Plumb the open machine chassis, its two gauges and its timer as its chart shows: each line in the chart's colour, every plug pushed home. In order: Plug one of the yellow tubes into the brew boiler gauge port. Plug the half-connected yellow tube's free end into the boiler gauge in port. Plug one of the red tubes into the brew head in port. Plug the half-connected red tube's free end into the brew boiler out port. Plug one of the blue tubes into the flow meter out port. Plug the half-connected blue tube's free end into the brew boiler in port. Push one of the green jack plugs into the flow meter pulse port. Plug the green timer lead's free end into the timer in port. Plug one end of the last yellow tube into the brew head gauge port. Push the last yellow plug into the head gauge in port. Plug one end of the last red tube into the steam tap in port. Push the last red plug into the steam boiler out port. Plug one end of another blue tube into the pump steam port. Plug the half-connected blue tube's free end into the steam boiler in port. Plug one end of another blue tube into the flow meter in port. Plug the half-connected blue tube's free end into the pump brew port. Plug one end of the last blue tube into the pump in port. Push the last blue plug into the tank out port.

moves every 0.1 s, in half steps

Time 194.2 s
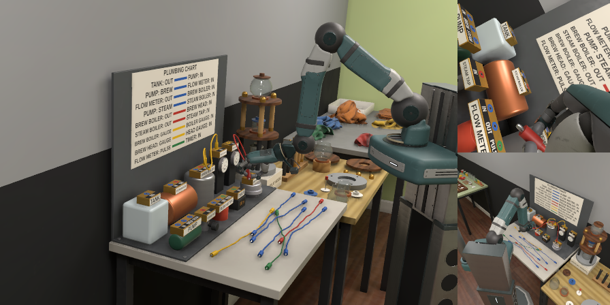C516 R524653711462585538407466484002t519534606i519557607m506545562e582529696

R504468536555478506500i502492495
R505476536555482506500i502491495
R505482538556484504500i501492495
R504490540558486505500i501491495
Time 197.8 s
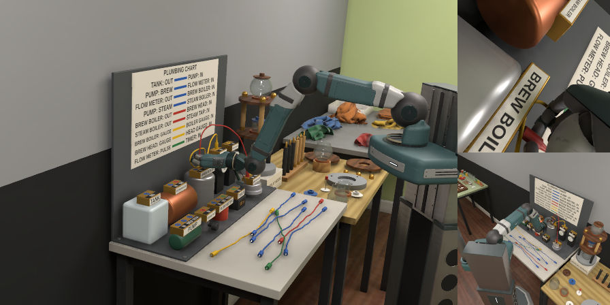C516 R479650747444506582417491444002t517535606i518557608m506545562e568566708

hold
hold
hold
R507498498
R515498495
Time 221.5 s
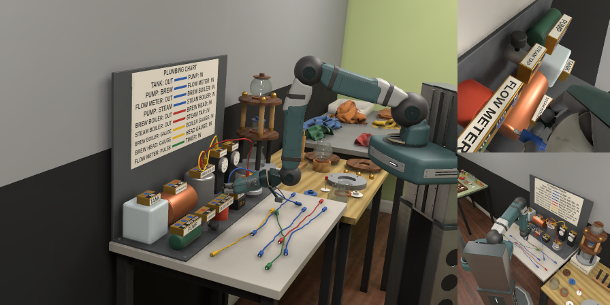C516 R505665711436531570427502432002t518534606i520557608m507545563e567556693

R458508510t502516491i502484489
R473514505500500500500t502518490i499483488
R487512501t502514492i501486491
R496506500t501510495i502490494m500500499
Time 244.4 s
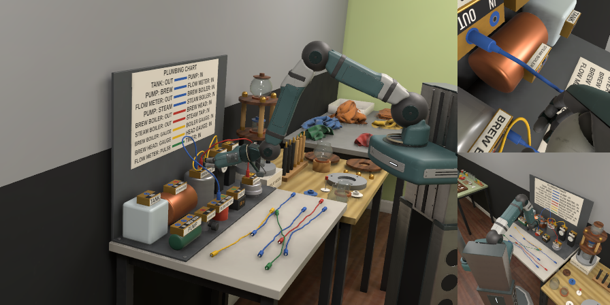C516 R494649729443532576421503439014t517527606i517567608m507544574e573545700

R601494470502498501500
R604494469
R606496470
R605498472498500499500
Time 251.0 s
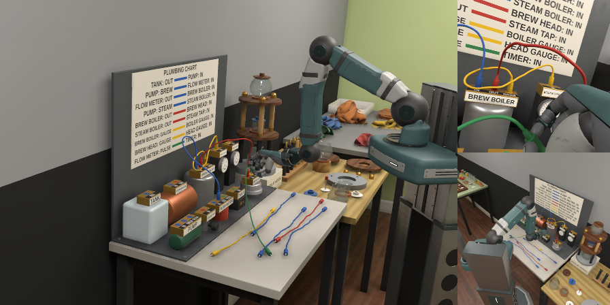C516 R529657735435576494451464579002t518534606i518556609m507545563e581541716

R462464505456520537500
R463472497456518537500
R467490481455514534500
R474516456456508532500
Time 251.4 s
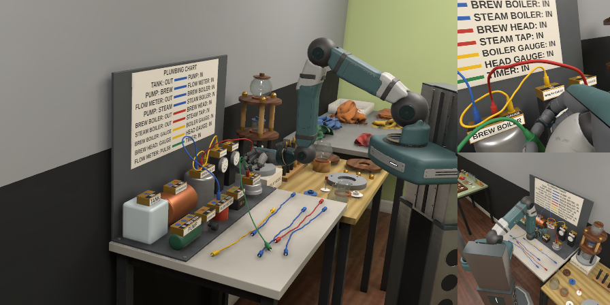C516 R521652732418554482468482593002t518534606i518556609m507545563e579543715

R477538438456502530500t502519489
R477558425463496524500t502517490i504482488
R469560430471494519500t501513493i503486491m500500499
R451548455481494512500t501509495i502489493
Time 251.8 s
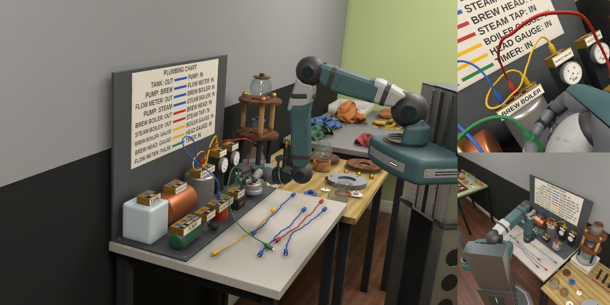C516 R514663718411533469467500594002t517534606i518557609m507545562e571558709

R438530483489496506500
R441514503t502511494i503488492
R454510508t502513493i503486491m500500501
R471510508500500500500t502515491i504484489
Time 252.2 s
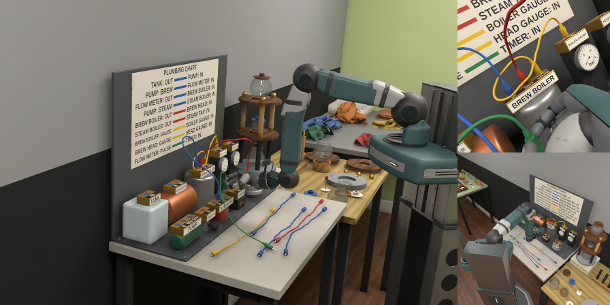C516 R503666718411530466465502594002t518534606i518557609m507545562e568564707

R485512505
Rt501511494i503487492m500500499
R499502502t501509496i502489494
hold
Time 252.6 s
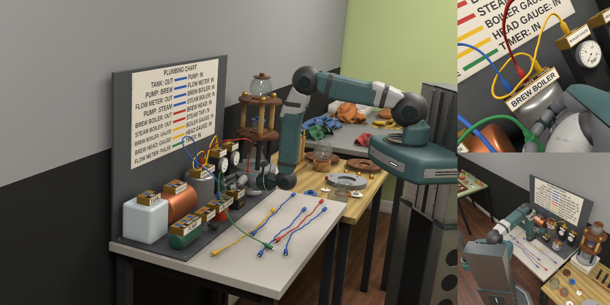C516 R502667719411531466465502594002t518534606i518557609m507545562e568566707

Ri502489493
hold
hold
hold
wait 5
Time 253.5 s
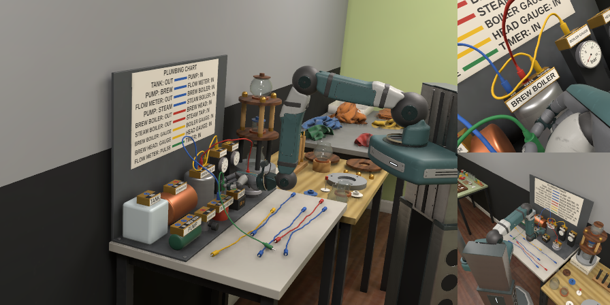C516 R502667719411531467465502594002t518534607i518557609m507545562e568566707

R502506501502500501500
R502510501505500504500
R502510501505500504500
R502510501505500504500
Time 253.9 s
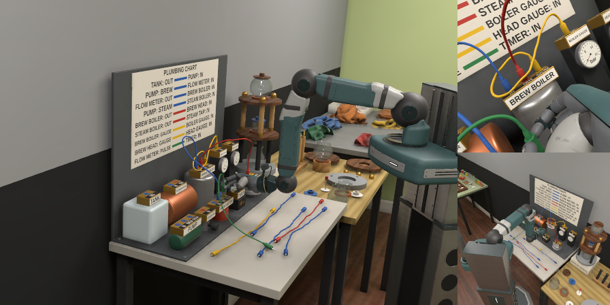C516 R502669719410530467465499594002t518534607i518557609m507545562e568568707

hold
hold
hold
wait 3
R499504502
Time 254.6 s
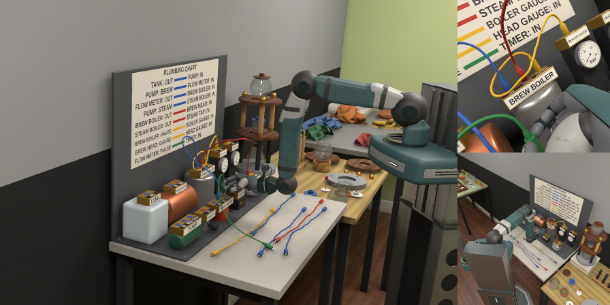C516 R502669719410529467465498594002t518534607i518557609m507545562e567570707

R501508503
R501510503502500501500
R500512500
R500514500
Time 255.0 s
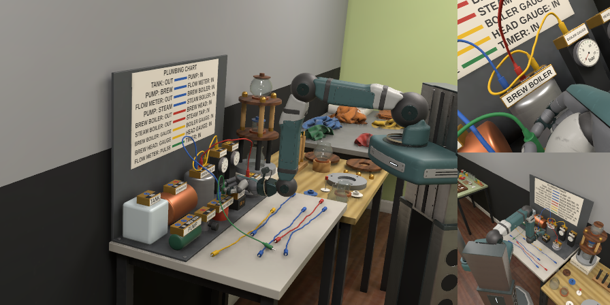C516 R502671719410529468465497594003t519534607i519556609m507545562e567572707

R500516500t500511494i502487492m500500501
R501518498499500497500t500514493i503486491
R501518498501500496500t500516491i502484489
R501520498502498494500t500518490i501483488
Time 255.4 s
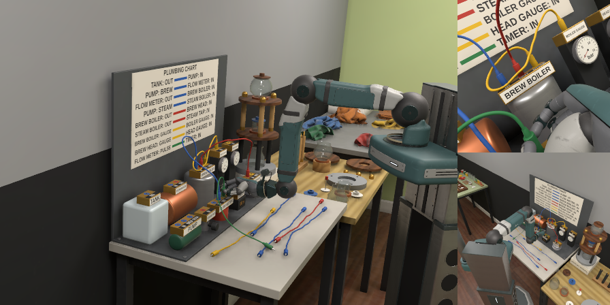C516 R502673719410530468465496594002t520534606i519556608m507545562e567574707

R503524497501498492500t500519489i503481487
R504526495501498492500t500520488i504480486
R504522495503498493500
R506522496
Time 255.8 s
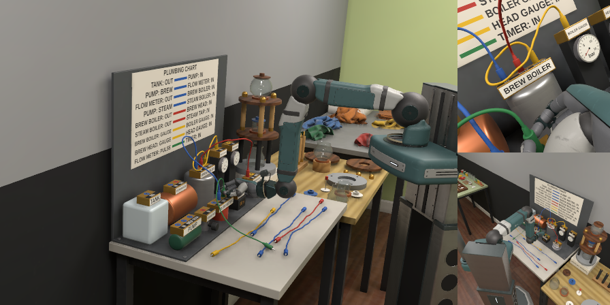C516 R502675719412534467464496593002t521534606i519557609m507545562e567574707

hold
hold
R505520498497500497500
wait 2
R504512500
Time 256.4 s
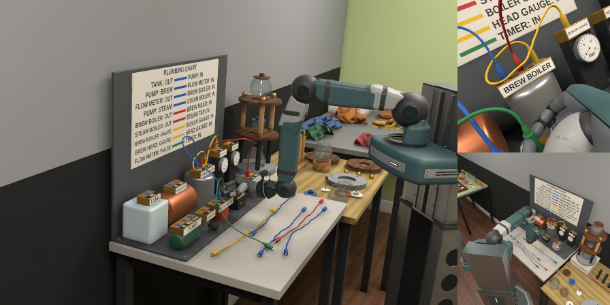C516 R502675719412534467464496593002t521534605i519557609m507545562e567573707

R502504501
R502498501
R501494503
R501494503
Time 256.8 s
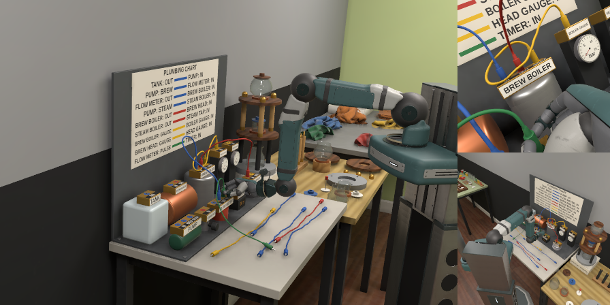C516 R502675719412535467464497593002t520534606i518556609m507545562e567572707

hold
R500496500
R500496500500500500500
Rt501516491i504484489
Rt500506497i501494497
Rt500499500i500501500
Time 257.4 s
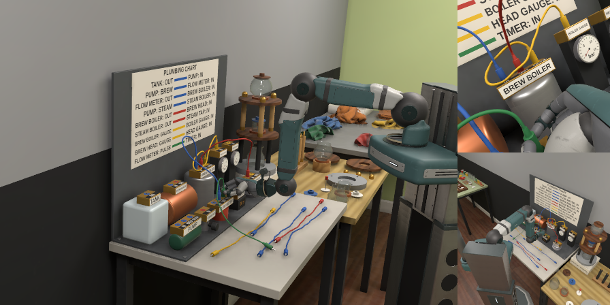C516 R503674719412535467464497593002t520534606i518557609m507545562e567572707

Rt500496501i500503500
Rt500495500i499505499
Rt499490499i499511498m500499505
Rt498492500i499508499m500498507
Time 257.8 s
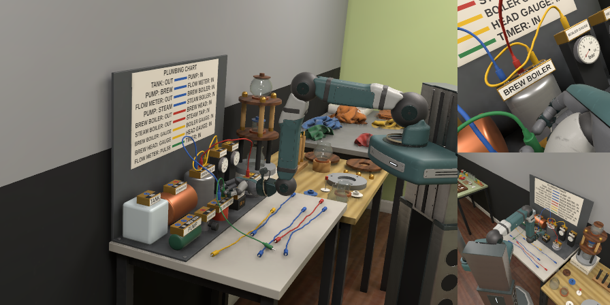C516 R502674719412535468464497593015t519526606i517565608m507544565e567571707

Rt498499500m500498507
Rm499500506
Rm499500505
R502500501
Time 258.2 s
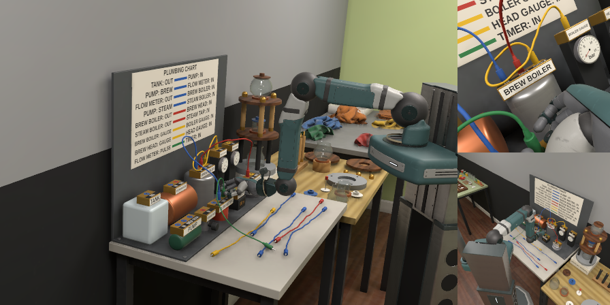C516 R502674719412535467464497593014t518526607i517568608m506543573e567571707

R513498505500502500500m500500502
R525494507i500499500
R535492505500504500500
R543490499
